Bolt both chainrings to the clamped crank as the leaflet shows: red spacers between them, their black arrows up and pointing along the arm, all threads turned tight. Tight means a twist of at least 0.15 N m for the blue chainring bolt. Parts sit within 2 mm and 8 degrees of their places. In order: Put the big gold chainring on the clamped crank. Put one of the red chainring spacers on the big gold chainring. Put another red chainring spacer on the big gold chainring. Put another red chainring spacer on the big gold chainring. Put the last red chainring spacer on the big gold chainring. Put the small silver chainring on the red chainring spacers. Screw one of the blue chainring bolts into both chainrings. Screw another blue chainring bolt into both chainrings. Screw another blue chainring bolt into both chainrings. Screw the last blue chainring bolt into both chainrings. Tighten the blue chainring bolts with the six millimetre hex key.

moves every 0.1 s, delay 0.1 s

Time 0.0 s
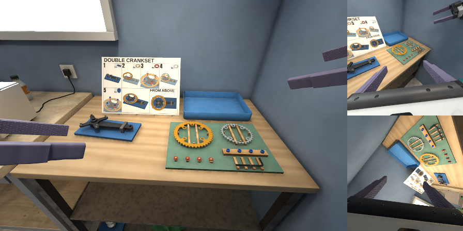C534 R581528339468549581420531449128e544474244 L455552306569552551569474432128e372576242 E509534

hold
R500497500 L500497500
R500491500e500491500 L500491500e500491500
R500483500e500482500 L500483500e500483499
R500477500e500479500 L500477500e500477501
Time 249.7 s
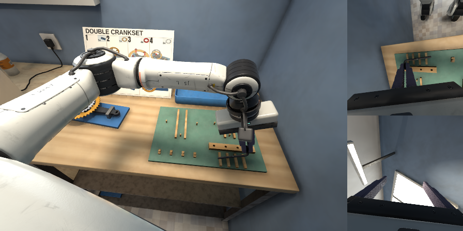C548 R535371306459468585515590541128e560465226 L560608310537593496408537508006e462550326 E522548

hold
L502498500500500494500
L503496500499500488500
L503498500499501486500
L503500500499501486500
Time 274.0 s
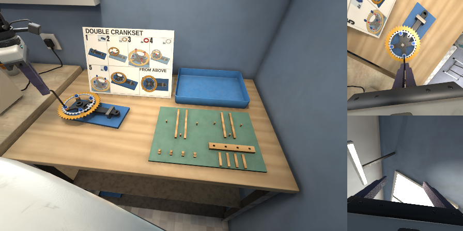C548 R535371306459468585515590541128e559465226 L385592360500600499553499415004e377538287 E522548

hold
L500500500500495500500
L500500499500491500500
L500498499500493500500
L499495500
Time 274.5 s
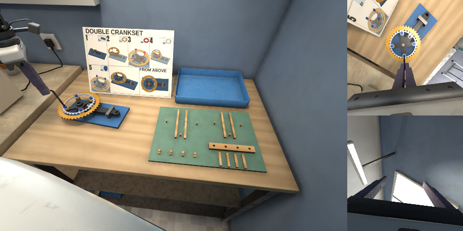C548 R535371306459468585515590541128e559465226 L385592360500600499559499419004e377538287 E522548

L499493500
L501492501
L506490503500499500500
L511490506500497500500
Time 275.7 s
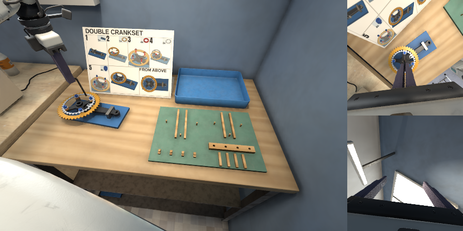C548 R535371306459468585515590541128e559465226 L406587371499600500576501434004e387538301 E522548

hold
hold
L501503501501500500500
L503506503
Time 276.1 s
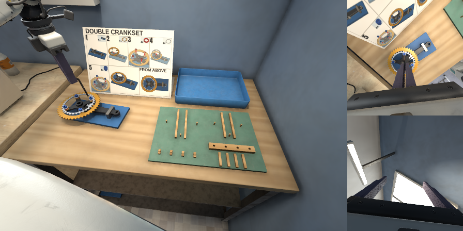C548 R535371306459468585515590541128e559465226 L407588372500600500576500435004e387538302 E522548

L502506502
L501505501
L500504500
L500503500
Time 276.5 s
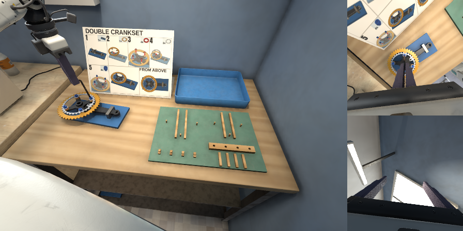C548 R535371306459468585515590541128e559465226 L408590372500600500576500435004e387539302 E522548

L500502500
L500503500
hold
L500504500
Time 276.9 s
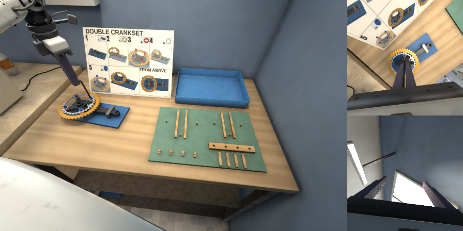C548 R535371306459468585515590541128e559465226 L408591373500600501576501435004e387539302 E522548

hold
hold
hold
L499500500500504500500
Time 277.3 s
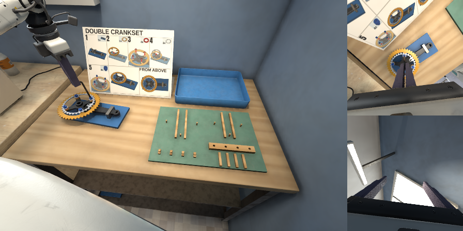C548 R535371306459468585515590541128e559465226 L408592372500600501576500435004e387539302 E522548

L498501501500508500500
L498500501499509501500
L499500501499509501500
L499500501500509501500
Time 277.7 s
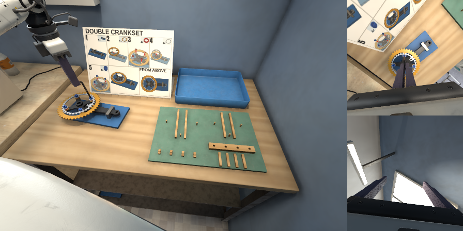C548 R535371306459468585515590541128e559465226 L408592373500600500569500428004e387539302 E522548

L498500501500510500500
L498500501500511500500
L498500501500510500500
L498500501500508500500
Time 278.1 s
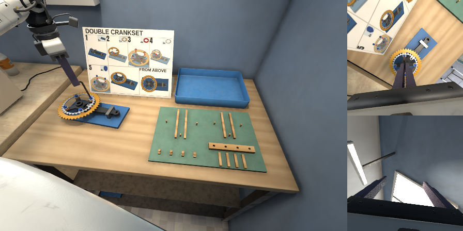C548 R535371306459468585515590541128e559465226 L407592373500600500559500419005e388539302 E522548

L499500500500506500500
L500500500500499500500
hold
hold
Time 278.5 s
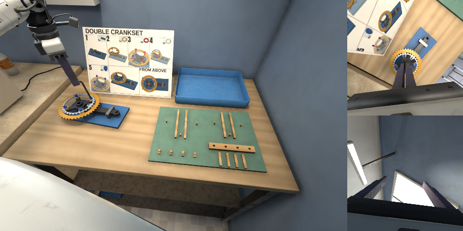C548 R535371306459468585515590541128e559465226 L407592374500600500556500417005e388539303 E522548

hold
hold
L500500499500495500500
L500500498500491500500
L500498499500494500500
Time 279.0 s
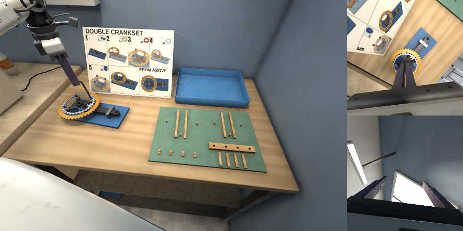C548 R535371306459468585515590541128e559465226 L407592373500600500559500420004e388539303 E522548

L500495500
L500492500
L500490500
L501485499
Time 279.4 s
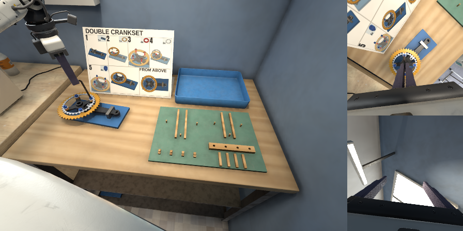C548 R535371306459468585515590541128e559465226 L407590373500600500564500423004e388539303 E522548

L504481498500501500500
L516485493500507500500
L528492487500514501500
L535497484500517500500
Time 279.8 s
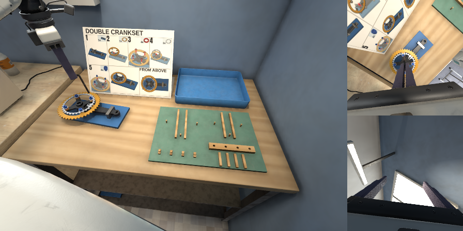C548 R535371306459468585515590541128e559465226 L411583372500600500560500420004e389538303 E522548

L537500483499518499500
L538501482499518500500
L539500482499518500500
L538500482499518499500
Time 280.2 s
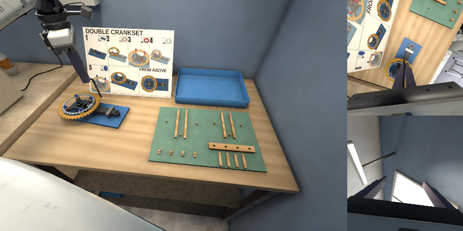C548 R535371306459468585515590541128e559465226 L427583364499600501536501407004e389538304 E522548

L538500483499518499500
L538500483499518499500
L538500482499518500500e511497510
L538500483500518500500
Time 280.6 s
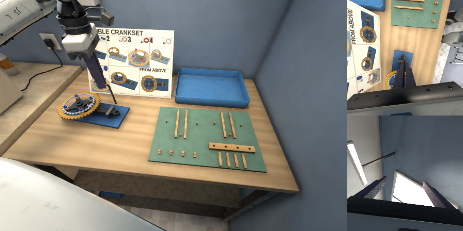C548 R535371306459468585515590541128e559465226 L444582356499600500508500400004e393539307 E522548

L538500483500518499500
L538500482499518499500
L538500483499518500500
L538500483500518500500e520493513
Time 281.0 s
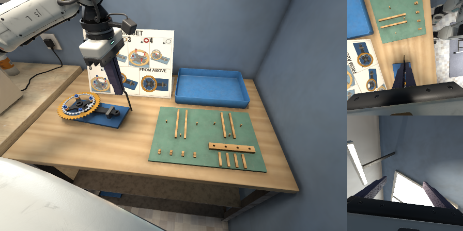C548 R535371306459468585515590541128e559465226 L461583349499600500480500402004e399538313 E522548

L538500482500518499500e520490512
L538500482500518499500e523494513
L538501483499518500500e525493513
L538500483499518500500e527490512
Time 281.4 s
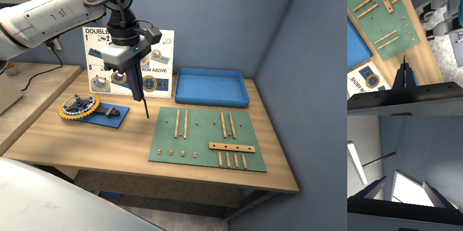C548 R535371306459468585515590541128e559465226 L478583341499600500454500411004e409536319 E522548

L538499483500518499500e528492511
L538500483500518499500
L538501483500518499500
L538500483500518500500
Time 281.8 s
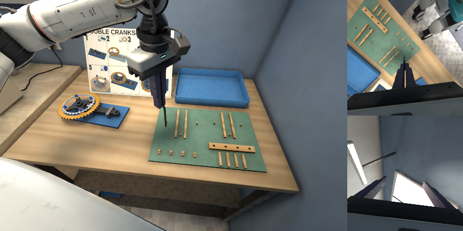C548 R535371306459468585515590541128e559465226 L495583333499600500431499428004e423532324 E522548

L538500483500517500500
L538500482500518499500
L537500482500518499500
L537500483500518499500
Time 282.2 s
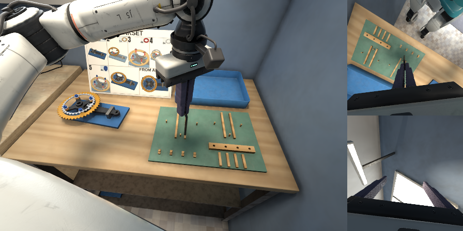C548 R535371306459468585515590541128e559465226 L512583325499600500413499450004e439532327 E522548

L538500483500518500500
L537501483500518500500
L536502484500517499500
L531507486500517499500
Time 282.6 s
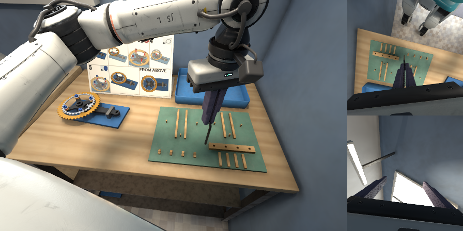C548 R535371306459468585515590541128e559465226 L528583317499600500403499476004e456531327 E522548

L525513488500517499500
L517521492500514499500
L510527496500511500500
L504525498500508500500
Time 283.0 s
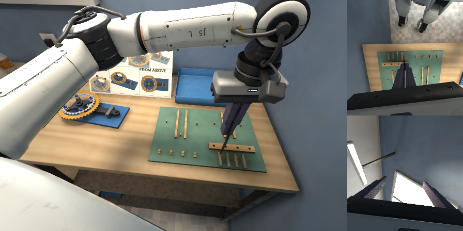C548 R535371306459468585515590541128e559465226 L540589312499600500400499500004e467534325 E522548

L501519500500506499500
L500512500
L500505500
L500502500
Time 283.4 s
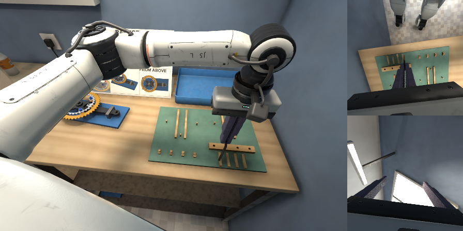C548 R535371306459468585515590541128e559465226 L541598312500600500400500510004e468538325 E522548

hold
L499501500
hold
L500500500
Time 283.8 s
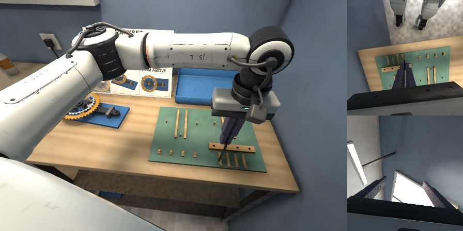C548 R535371306459468585515590541128e559465226 L541598312500600500400500510004e467539325 E522548

hold
L500500500500500500509
L500504501
L501509502
L501511502
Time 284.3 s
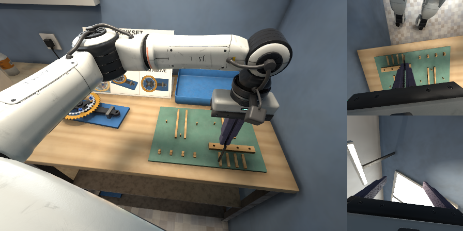C548 R535371306459468585515590541128e559465226 L541600312500600500400500510004e467539325 E522548

L500510501
L501506500501500500509
L503503500
L506501499
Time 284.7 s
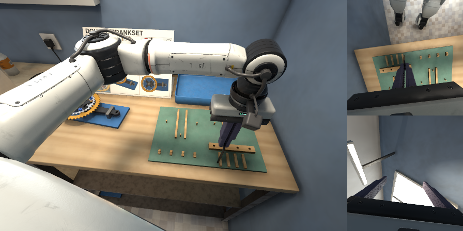C548 R535371306459468585515590541128e559465226 L541603312500600501400500510005e468541325 E522548

L509500499
L513501499
L516502499
L518504498500500499509
